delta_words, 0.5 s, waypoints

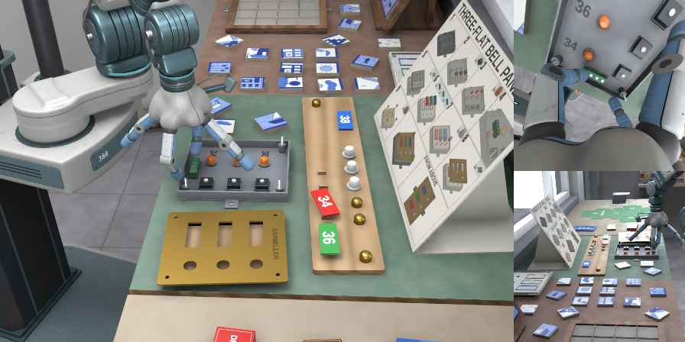R -151 682 966, 0 100 0, -33 0 -94, 59, tips 0 -39 157, 124 0 138, 0 39 157, -123 0 138. Base. Camera 725, -2 59 80, 100 3 0

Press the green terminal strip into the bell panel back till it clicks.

R left 10 down 6 near 16 cw 14 open 1t500500500i500500500m500500500r500500500 B501500500
